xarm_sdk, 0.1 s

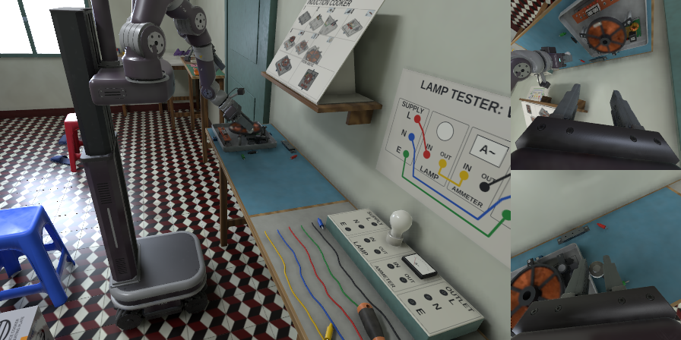R 453 -41 134, 71 -22 -66, -30 -95 -1, 28. L 372 213 328, 57 -48 -67, 62 78 -4, 56. Base. Camera 75 -1218 603, 29 82 -49, 95 -31 5
right.set_servo_cartesian([452.7, -41.1, 133.5, -179.6, -48.4, -18.1])
right.set_gripper_position(255)
left.set_servo_cartesian([372.0, 213.3, 328.3, -176.7, 47.9, 144.0])
left.set_gripper_position(511)
base.move(0.0, 0.0, 0.0)

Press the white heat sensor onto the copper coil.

right.set_servo_cartesian([453.4, 12.8, 139.2, -179.5, -48.1, -9.6])
right.set_gripper_position(0)
left.set_servo_cartesian([372.0, 213.4, 328.4, -176.7, 47.9, 144.0])
base.move(0.0, -0.2, 0.0)
